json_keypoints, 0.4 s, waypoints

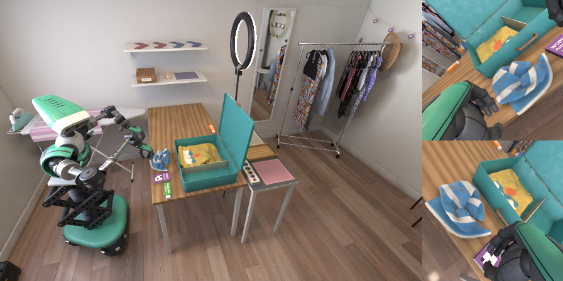R 525 -120 971, -19 -6 -98, 92 33 -20, 17, tips 16 35 122, 21 65 124, 4 67 125, -12 68 122, -28 70 110. L 476 119 967, -1 0 -100, -100 5 1, 19, tips 16 -32 123, 21 -65 125, 4 -66 125, -12 -68 122, -27 -70 109. Base. Camera 657 -1287 1895, 24 78 -58, 96 -28 2
{"right": {"points": [547.3, -112.6, 1088.8, 508.1, -126.1, 974.7, 541.9, -114.0, 967.6], "thumb": [15.7, 34.6, 122.1], "index": [21.0, 65.0, 124.4], "middle": [4.1, 67.2, 124.5], "ring": [-12.5, 67.8, 121.8], "little": [-27.7, 70.4, 109.5]}, "left": {"points": [477.2, 119.0, 1087.3, 456.9, 120.4, 967.4, 495.9, 118.4, 967.2], "thumb": [15.6, -31.7, 123.1], "index": [21.1, -65.0, 124.6], "middle": [4.2, -66.4, 124.6], "ring": [-12.5, -68.4, 121.9], "little": [-27.2, -70.1, 109.2]}, "base": [0.0, 0.0, 0.000]}

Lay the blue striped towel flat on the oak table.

{"right": {"points": [619.6, -96.5, 1004.3, 595.2, -120.1, 887.0, 627.9, -89.0, 882.7], "thumb": [14.7, 26.6, 124.2], "index": [21.0, 67.0, 125.4], "middle": [4.1, 67.2, 125.5], "ring": [-12.5, 67.7, 121.8], "little": [-27.7, 70.1, 109.5]}, "left": {"points": [433.2, 111.9, 977.2, 465.5, 110.6, 859.3, 506.9, 108.8, 879.8], "thumb": [14.7, -25.8, 124.8], "index": [21.1, -67.0, 125.6], "middle": [4.2, -67.7, 125.5], "ring": [-12.5, -68.3, 121.9], "little": [-27.1, -69.9, 109.1]}}
